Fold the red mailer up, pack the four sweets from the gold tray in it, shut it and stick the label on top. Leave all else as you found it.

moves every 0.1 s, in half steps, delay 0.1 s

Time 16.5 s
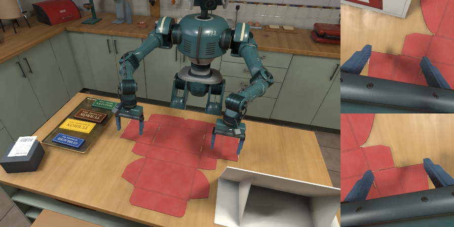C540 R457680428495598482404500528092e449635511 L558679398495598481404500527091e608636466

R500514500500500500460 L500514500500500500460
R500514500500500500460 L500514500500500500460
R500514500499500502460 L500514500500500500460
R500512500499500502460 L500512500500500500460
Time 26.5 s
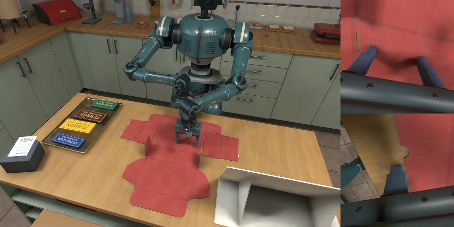C540 R518700481500600500472500404000e452649516 L522700427501600499404501528080e581645472

R497500488
hold
hold
R498496489
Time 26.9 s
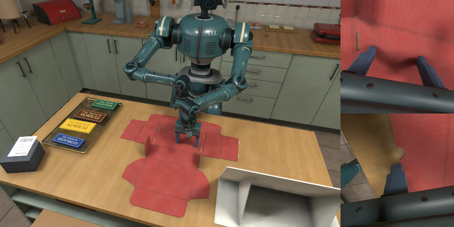C540 R518700480500600500473500404000e452649515 L522700427501600499404501528080e581645472

R497490488
R496482485
R498478486
R497472483
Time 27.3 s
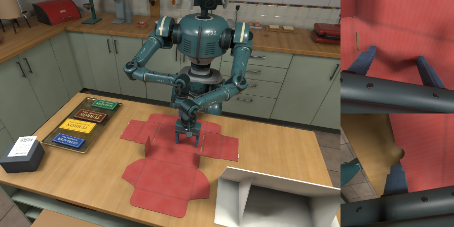C540 R518698479500600501473501404000e452648515 L522700427501600499404501527080e581645472

R497468480
R497466478
R495464474
R494464468
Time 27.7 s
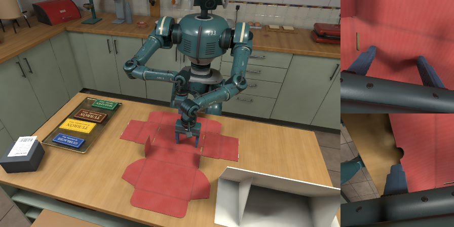C540 R517691478500600501473501404000e452646513 L522700427501600499404501527080e581645472

R493466465
R493470462
R493478462
R491486458
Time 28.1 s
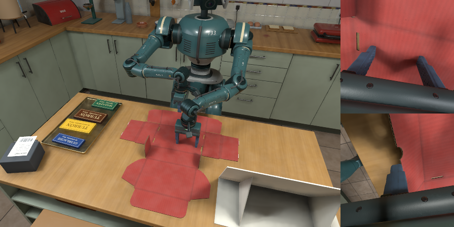C540 R516684472500600501473501404000e453642511 L522700427501600499404501527080e581645472

R488494456
R474506458
R455518460
R438518462
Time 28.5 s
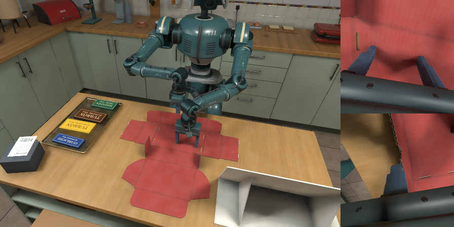C540 R512683465500600500473500404000e454639510 L522700427501600499404501527080e581645472

R434516464
R434518464
R439524465
R450528466
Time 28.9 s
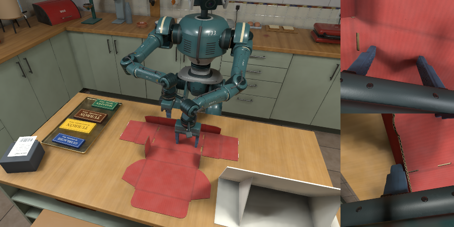C540 R501686459501600500473500404000e449639513 L522700427501600499404501527080e581645472

R464532468
R477534473
R484536478
R484542481
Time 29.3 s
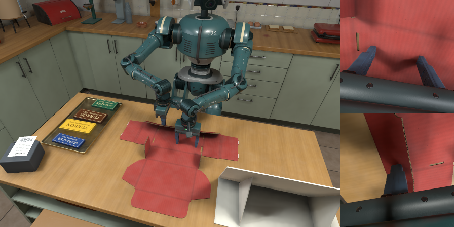C540 R495691453501600500473500404000e449640513 L522700427500600498404501527080e581645472

R483546483
R485550487
R485552489
R487550491
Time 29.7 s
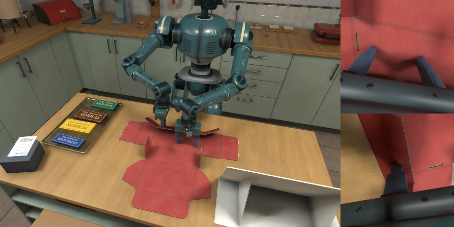C540 R495693451501600499473499404000e450641512 L522700427500600498404501528080e581645472

hold
R488546493
hold
hold
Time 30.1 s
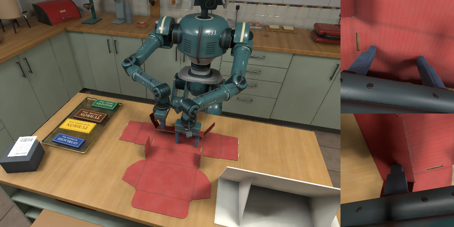C540 R494695450501600498473499404000e451641512 L522700427500600498404501528080e581645472

hold
hold
hold
hold
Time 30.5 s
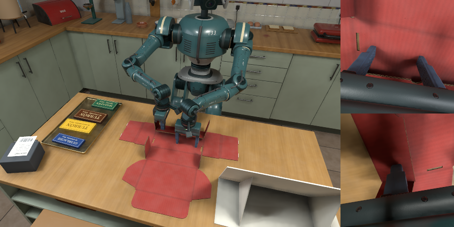C540 R494695450501600498473498404000e451642512 L522700427501600498404501528080e581645472

R490498507e490490503
R490468517
R495450531
R505448544
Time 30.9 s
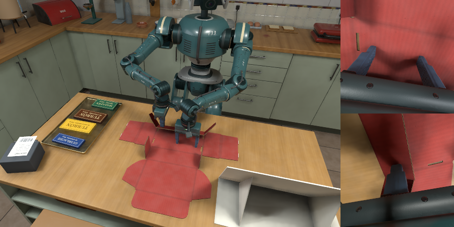C540 R493690453500600499473499404000e449640513 L522700427501600499404501528080e581645472

R513456554
R514464562501500498540
R505464568500500493540
R494464572499498487540
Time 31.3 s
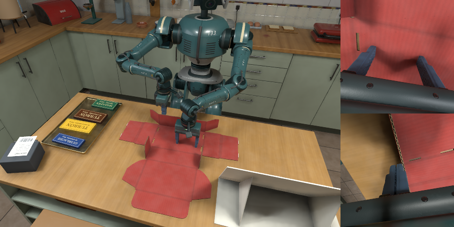C540 R496681466501600499473499404005e443637517 L522700427501600499404501528080e581645472

R486476577496496485540
R483496577496496485540
R482522561499496487540
R483544540
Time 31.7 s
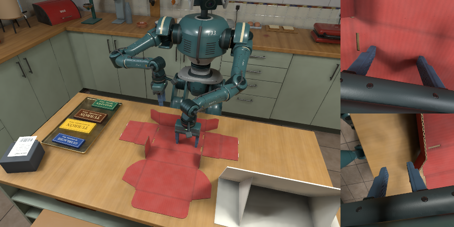C540 R493677482511599496475498403041e432638530 L522700427501600499404501528080e581645472

R487554518502498497500
R488550503
R471532489
R453512476
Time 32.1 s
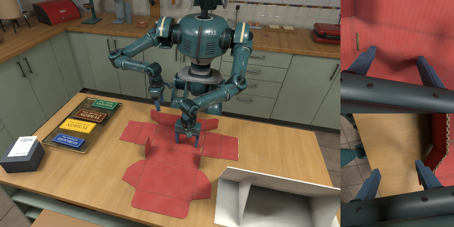C540 R490687485514599497476500403068e428642538 L522700427501600499404501528080e581645472

R451502462e491486506
R458502452e499486492
R471502449
R485502449
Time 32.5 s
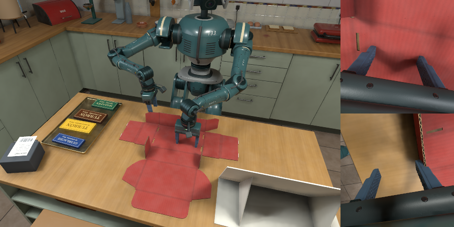C540 R480688477514599497476500403068e427640539 L522700427501600499404501528080e581645472

R498502449
R508502449
R521502451
R530500455497500500503
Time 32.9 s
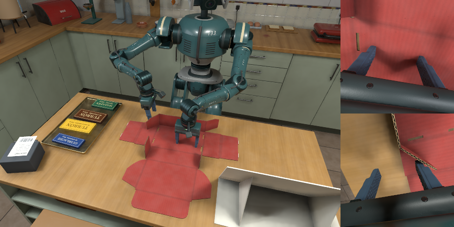C540 R480688467514599497476501403067e431640532 L522700427501600499404501528080e581645472

R539502464
R541504475500500500494
R540504482
R538502486500500500486
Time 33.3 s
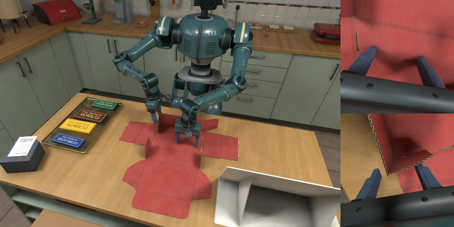C540 R488688461514599496476500403064e437641524 L522700427501600499404501528080e581645472

R535502489
R532502491500500500483
R528502493
R524502495500500500483
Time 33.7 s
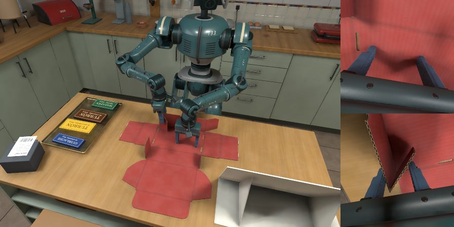C540 R496688459513599496476500403039e442642520 L522700427501600499404501528080e581645472

R518502499
R514502501501500498490
R507502500501500498489
R503502500500500500489
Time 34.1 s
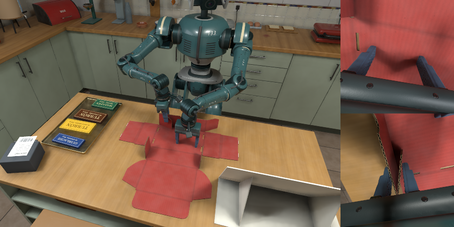C540 R500688459514599497476500403017e444642518 L522700427501600499404501528080e581645472

R502502501
R500502503500500500497
hold
hold
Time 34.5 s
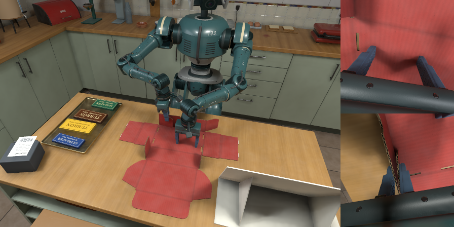C540 R500688459513599495476499403010e444642518 L522700427501600499404501528080e581645472

hold
R498496496503500500507
R497488490
R497472490
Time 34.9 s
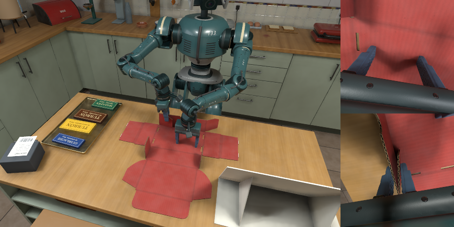C540 R500687459513599496476499403017e444642518 L522700427501600499404501528080e581645472

R499456494
R500446497
R500446497 L502522504
R495462494 L502508504
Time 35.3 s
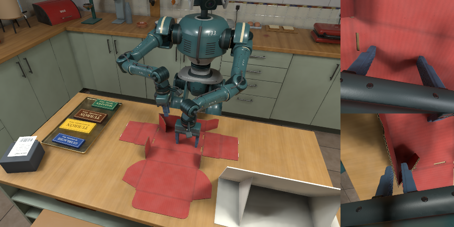C540 R499677459513599496476499403017e444638517 L522700427501600499404501528080e581645472

R489480487501504498500 L503488502503504502488
R496494472500526500500e507488490 L512458501502518504500
R505500456500552500540 L520428497498536506500
R509510450500566500540 L531414495498550506500e548468478
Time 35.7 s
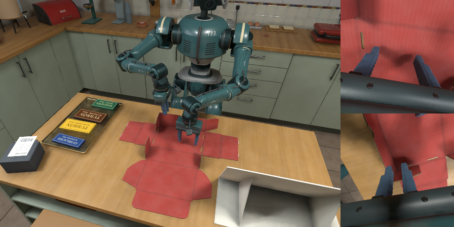C540 R498673454513599495463500407018e444635515 L523694427499600500407500537068e584645471

R508520449499572502540 L537410497496556505500e553464479
R506530452499572502538 L540424510496556505500e559472484
R505536456499572502500 L549444524498554506500e566492491
R503542462497572500500 L566468541498554503500e586508501
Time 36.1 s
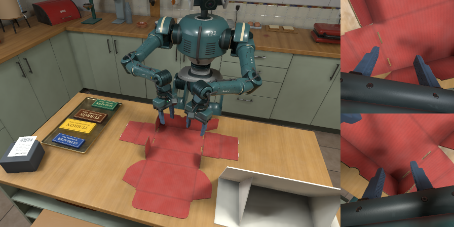C540 R500678443508599489421500439054e451636510 L532677428495600498429498571068e595638467

R502546470497572500500 L577484557496558505500e607506507
R502550477499572502500 L574494572498560506500e608498512
R502554484500572500500 L564500582499560504500e597500519
R502554491497568500500 L549504596498560503500
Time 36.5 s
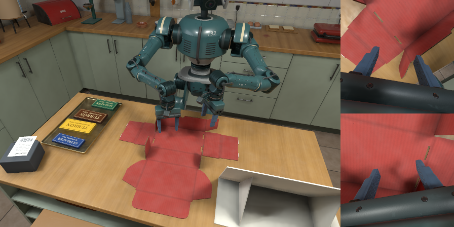C540 R501688437501599487401500488070e458640507 L547673441491600499466498594068e617639468

R500552497497560500500 L536510606496562505500
R500538500500536500500 L527512602498560506500
R500524500500512500500 L522520588499554504500
R500518500 L515538561500538503500
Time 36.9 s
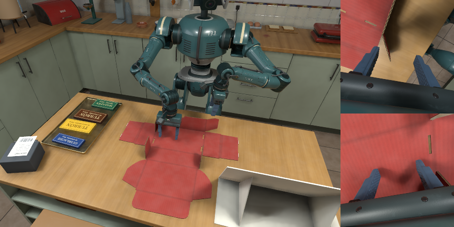C540 R501697436497599487403500523070e463645507 L554674460487599501505500600068e632641473

R499518502 L508556536502520501500
R500520500 L504560515
R500524500 L503552500500502500500
R497526500 L515532476
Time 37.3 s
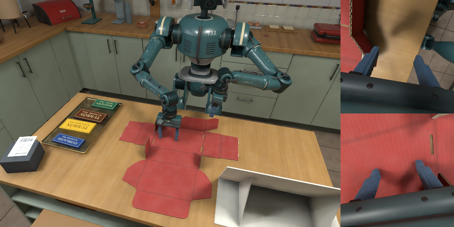C540 R501699436497599486403501523069e463646508 L557686469486599503524500597068e637646478

L529512457
L527502443
L515500436
L501502438
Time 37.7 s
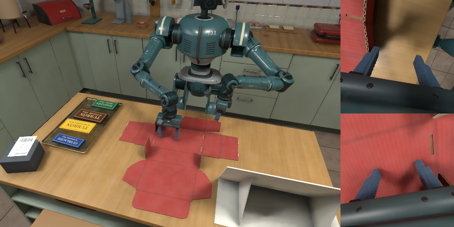C540 R501699436498599486403501523069e463647508 L562688460486599503524500597068e640645479

L489502447
L479502455
L469500458
L460502466
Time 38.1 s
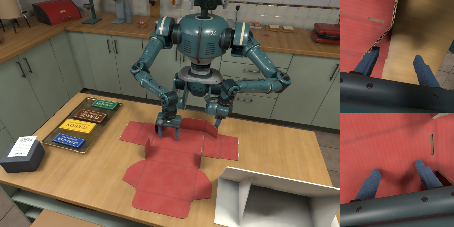C540 R501699436498599486403501523069e463647508 L559688450487599504524500597067e636645477

L455500474500500500503
L451500486
L452502494500500500494
L456502502
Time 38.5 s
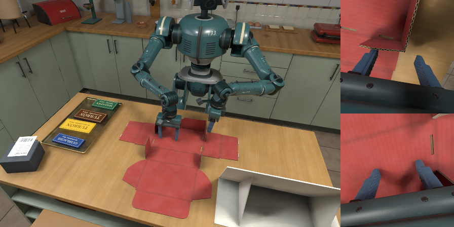C540 R501699436498599486403501523069e463647508 L549688446487599504524499597070e626645473

L459502505499500502481
L464502506
L468502506500500500469
L472504507
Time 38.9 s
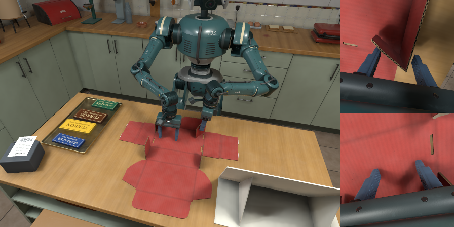C540 R501699436498599486403501523069e463647508 L541688447487599503524500597056e619646471

L478504506500500500475
L484502505
L486502505502500501490
L492502504502500501490
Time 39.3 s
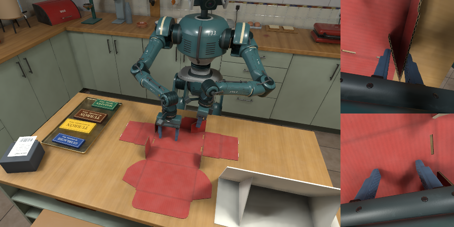C540 R501699436498599486403501523069e463647508 L537688449487599503524500597024e615647470

L498502503500500500490
L500502503500500500493
L502502501
L502502501503500500497
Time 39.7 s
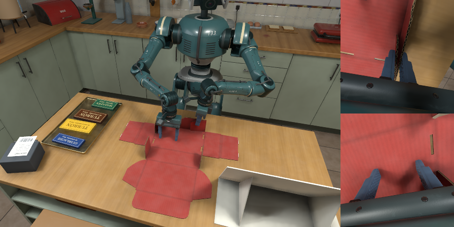C540 R501699436498599486403501523069e463647508 L536688450486599503524501597010e614647470

L501502498
hold
hold
L501496496501500498507
L500488493e499486494
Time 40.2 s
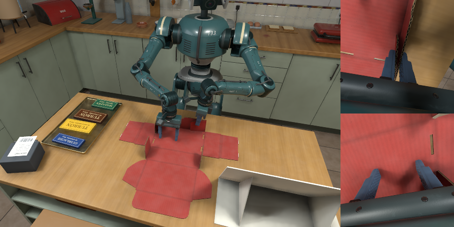C540 R501699436498599486403501523069e463647508 L536688450486599503524500597009e614647471

L499470492
L499458494
L500448497
L502448491499496502515
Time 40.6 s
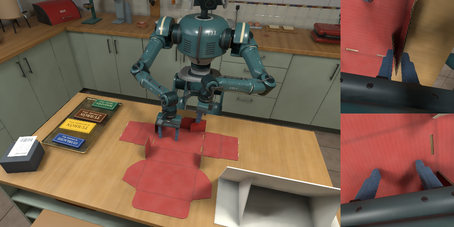C540 R501699436498599486403501523069e463647508 L536681450487599503523500597017e614643469

L509464467499472504500
L519482437497446508500
L522494419496432509500
L516500417495428511500
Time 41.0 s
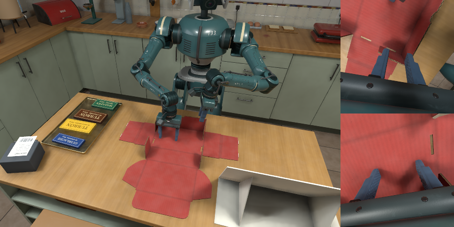C540 R501699436498599486403501523069e463647508 L539673441483598497497503600032e615640468

L504504416495428511500
L493506415495428511500
L487510413493428510500
L486512415493428510500
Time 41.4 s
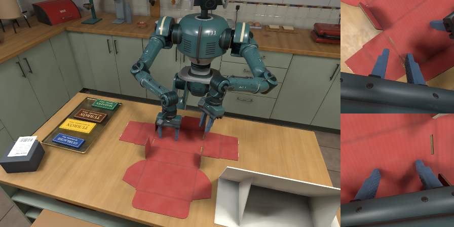C540 R501699436498599486403501523069e463647508 L539674423480596482445504583032e614641468

L486512415493430510500
L484514414493430510500
L484522421493434510500e442490495
L485532429494442508500e444490499
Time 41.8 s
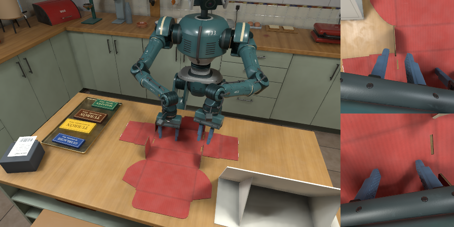C540 R501699436498599486403501523069e463647508 L537676408486594470413503549032e604640467

L488554442496466505500
L490572456499488502500
L492572467
L492560477
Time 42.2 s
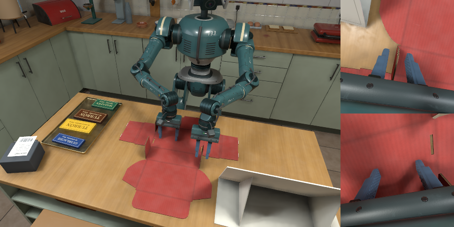C540 R501699436498599486403501523069e463647508 L534688395491593464403500523032e592640468

L495536486
hold
hold
hold
hold
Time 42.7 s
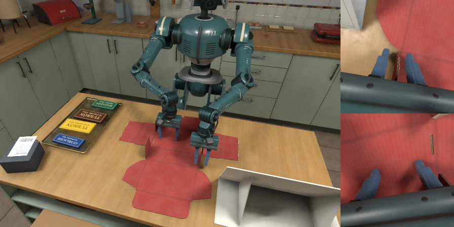C540 R501699436498599486403501523069e463647508 L534693393491593464403500524032e588641469

hold
L498504496
L496506495
L496506495
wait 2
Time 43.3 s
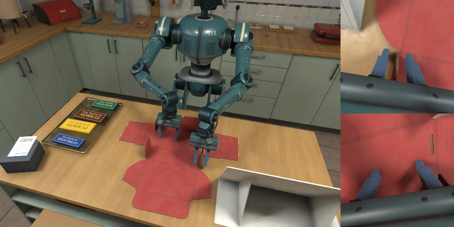C540 R501699436498599486403501523069e463647508 L533694392491593464403500524032e587641469

L500504497500500500468
hold
L501504498
hold
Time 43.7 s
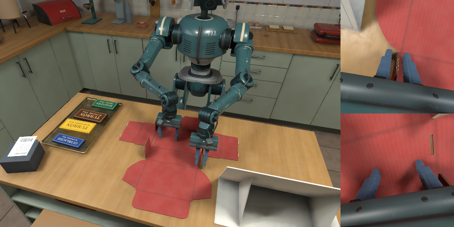C540 R501699436498599486403501523069e463647508 L533694392491593464403500524021e587641469

hold
hold
hold
L503498500
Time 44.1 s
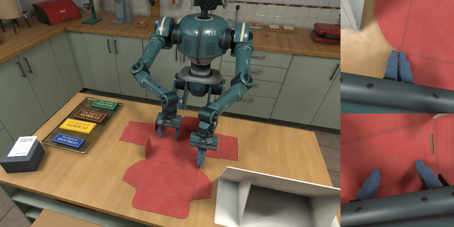C540 R501699436498599486403501523069e463647508 L533694392491593464403499524003e587641469

L505492504503500500500
L505484514504500498500
L505472524507502498500
L508468533510502497500
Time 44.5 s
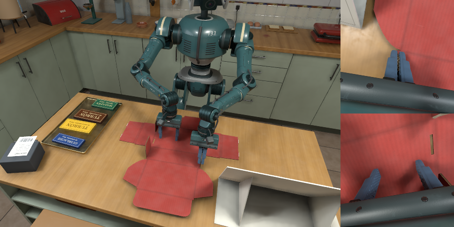C540 R501699436498599486403501522069e463647508 L534692394491593464403500523003e590642469

L508470540510502497500
L507474548512502497500
L505480554511504498500
L504488555511504498500
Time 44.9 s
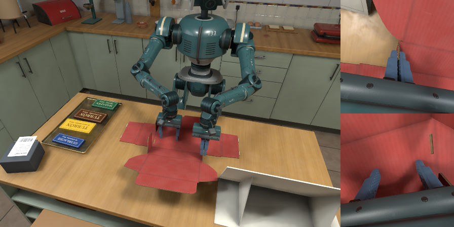C540 R502699437498599486402501522069e463647508 L537687402493594468403500522003e597643468

L505498558514504498500e526506502
L505508561517504497500e523506502
L503518560515504496500
L504528552515504496500
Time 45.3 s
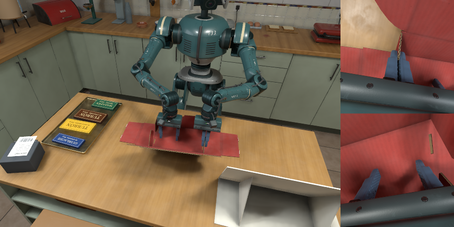C540 R502699437498599486402501522069e463647508 L539685412494596472402500522003e604645469

L503536547514504498500
L502538541512504497500
L500538530512504497500
L497534520
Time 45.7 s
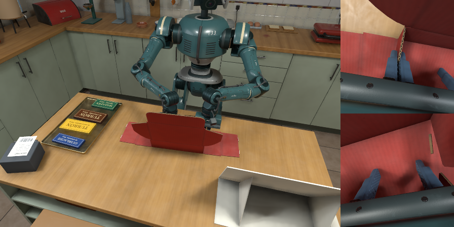C540 R502699437498599486402501522069e463647508 L541688420495597476403500522002e608648470

hold
hold
hold
hold
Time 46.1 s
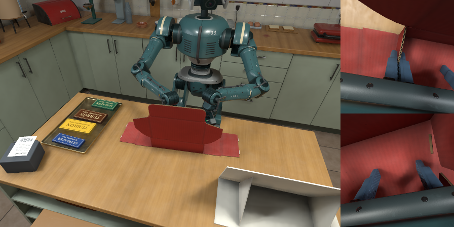C540 R502699437498599486402501522069e463647508 L541689422495597478403500523002e608649471

L496522502504502501500
L498524503496502502500
R491522498 L499524504486502502500
R491508498 L499522504480500503500
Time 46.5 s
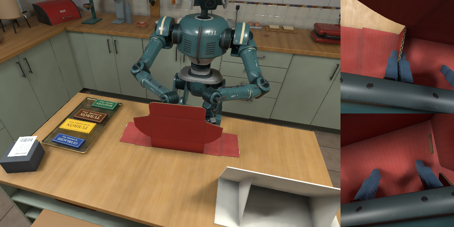C540 R502699437498599486402501522069e463647508 L541689422494596473403500523002e609649471

R491488498500504503460 L500520503482500504500
R492454497502502501460 L500516500488500503500
R498422499503500500460
R494408501506498499460
